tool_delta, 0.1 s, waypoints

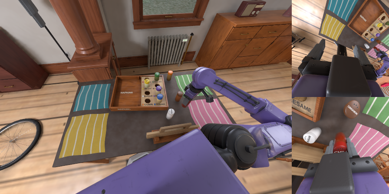R 260 516 330, 0 100 0, 77 0 64, 39. L -341 99 304, 0 100 0, 91 0 42, 94. Base. Head -25 55. Camera 640, 0 82 57, 100 0 0

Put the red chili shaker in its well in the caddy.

R572496437500500500495 L500499500 B500500500 E502495
